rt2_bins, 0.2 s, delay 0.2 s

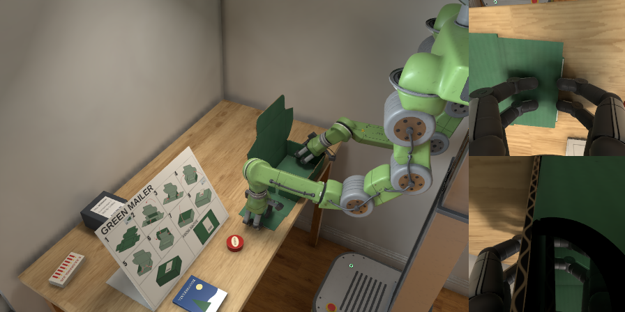R 461 -116 25, 64 -2 -77, 0 100 -3, 5, tips 18 -11 128, 18 10 127, -18 9 128, -18 -12 128. L 438 268 1, 0 -11 -99, 0 99 -11, 23, tips 19 20 129, 18 -20 130, -18 -20 131, -18 22 131. Base. Camera 6 1088 1042, 42 -65 -63, -84 -54 -1

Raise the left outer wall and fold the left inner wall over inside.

0 128 128 128 128 128 128 255 128 128 128 128 128 128 128 128 128 128 128 128 128 128 130 127 128 127 204 128 128 128 128 128 128 128 128 128 128 128 128 128 128 128
